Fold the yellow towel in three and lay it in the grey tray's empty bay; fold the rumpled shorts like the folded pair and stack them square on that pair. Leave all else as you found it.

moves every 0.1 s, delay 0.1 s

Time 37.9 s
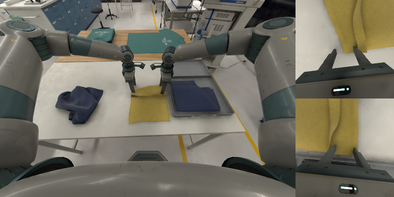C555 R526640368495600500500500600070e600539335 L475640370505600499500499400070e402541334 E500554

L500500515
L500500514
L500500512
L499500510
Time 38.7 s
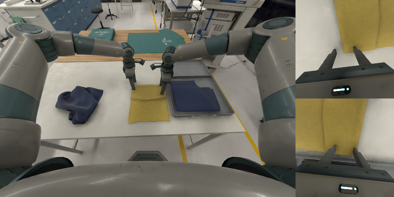C555 R526640368495600500500500600070e600539335 L475640379505600499500499400070e405543336 E500554

hold
hold
R500495498 L500495498
R500490497 L500489497501499500500
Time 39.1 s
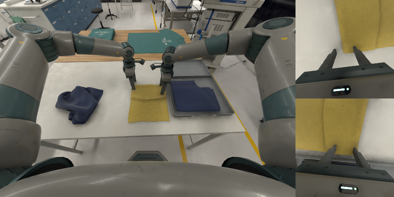C555 R526640367495600500500500600070e600539334 L475640379505600499500499400070e405543336 E500554

R500482495 L499481494
R501476492500500501490 L499475489501499500494
R502475486500500501494 L499475480501500500500
R502478479500500500490 L500478471501500500494
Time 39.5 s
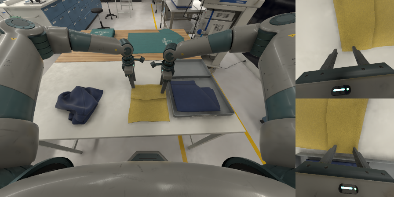C555 R526633365494600500500500600060e603535333 L475633376505600500501500400064e402538334 E500554

R501483469 L501483460
R501486463500500500493 L501487452500500500493e487485492
R501490458 L500490446e488486492
R501493455500500500497e508490494 L500493443500500500497
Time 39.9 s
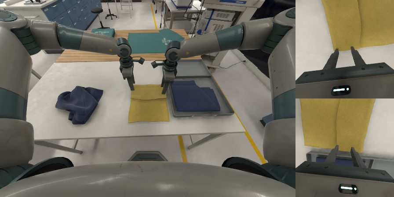C555 R527628354494600500500500600051e607531330 L475628361505600501501501400051e397533331 E500554

R501496455e507491495 L500496444
R501498456 L500498446
R501500457500500500500 L501500448500500500500
R502502458501500500496 L501502449501500500496
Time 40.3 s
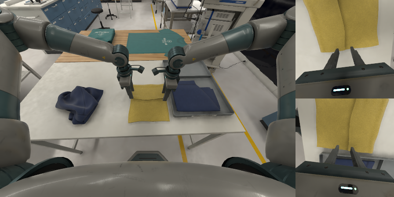C555 R527628341494600501500499600048e608529329 L475628345505600502501502400048e394530329 E500554

R502504457 L501504449
R501506457501500500500e498502501 L501505449501500500500e503501502
R501508456501500500500e495503503 L501507449e506503504
R500509457501500500497 L501509451501500500497e509506506
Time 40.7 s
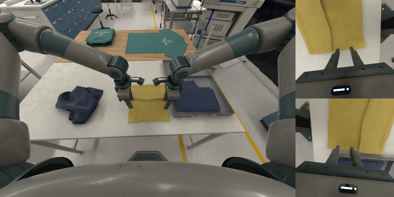C555 R527630325494600503500497600044e609529329 L476629326505600504501504400044e394530329 E500554

R501509460501500500500 L501510456e510509507
R501509466 L501509462
R500507475 L501507472
R500506482 L500505480500500500500
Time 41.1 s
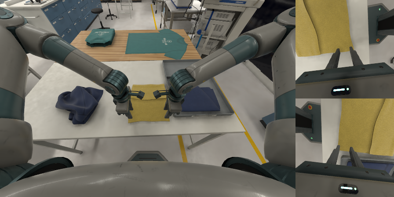C555 R528633315494600504500496600041e607531331 L476633314505600505501505400041e397532331 E500554

L500503488
R500501494
hold
hold
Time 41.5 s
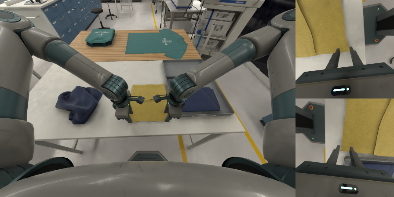C555 R528634311494600504500496600041e606533332 L476634310505600505501505400041e399534332 E500554

hold
R500506499 L500506498
R500512499 L500512497
R500517499500499499500 L499517496499501500500
R500516499 L499517496
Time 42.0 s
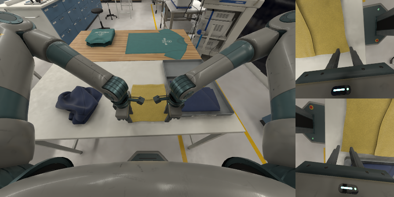C555 R528636311494600504500496600041e605535332 L476635310505600505501505400041e399536333 E500554

R500511499 L499512496
hold
R500501499 L500501498
hold
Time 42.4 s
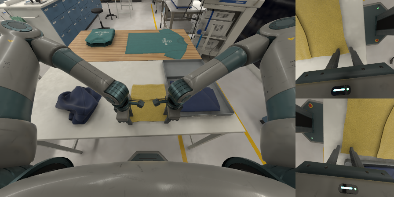C555 R528640311495600504499496600041e604539333 L476640309505600504500504400041e399541333 E500554

hold
hold
R500500499
R500501499 L500500499
R500502499 L500501499
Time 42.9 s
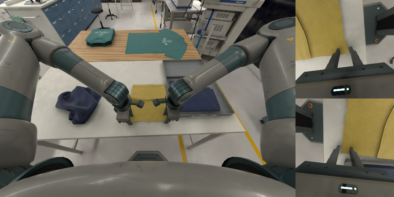C555 R528640311495600504499496600041e604539333 L476640309505600504500504400041e399541333 E500554

L500502499
R500502499 L500502499
R500502499
R500502499 L500501499500500500497
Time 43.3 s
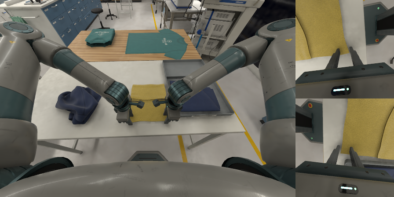C555 R528641311495600504499496600041e604540333 L476641309505600504500504400041e399542334 E500554

R500502499
L500501499
hold
hold
hold
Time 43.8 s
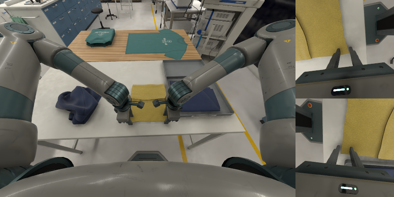C555 R528642311495600504499496600041e604540333 L476641309505600504500504400038e399542334 E500554

L500500499500500500503
hold
hold
hold
R500501499500500500494 L500499499500500500494
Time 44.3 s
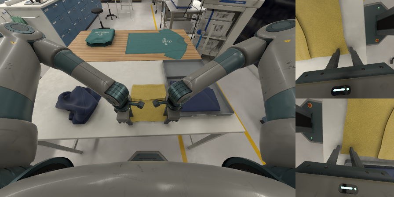C555 R528642311495600504499496600041e604540333 L476641309505600504500504400041e399542334 E500554

hold
R500501499500500500497 L500500499
hold
L501501499
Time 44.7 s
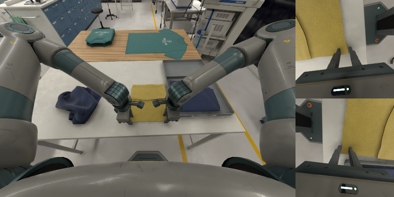C555 R528642311495600505499495600033e604540333 L476641309505600504500504400035e399542334 E500554

hold
L500501499
L500501499
R499502498499500500503
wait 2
